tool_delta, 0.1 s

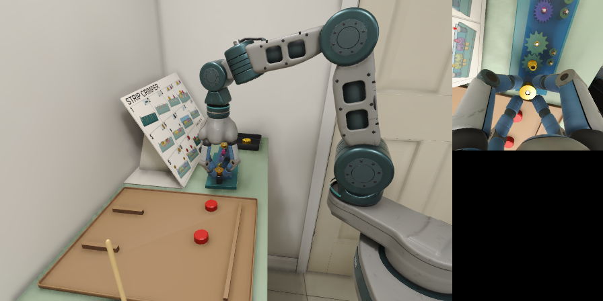R -21 369 641, 0 100 0, 78 0 -63, 30, tips 0 -24 157, 25 0 157, 0 24 157, -25 0 157. Base. Camera 1232, 0 44 90, 100 0 0

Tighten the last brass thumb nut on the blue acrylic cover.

R500500500500500506493t500504500i496500500m500496500r504500500 B500500500
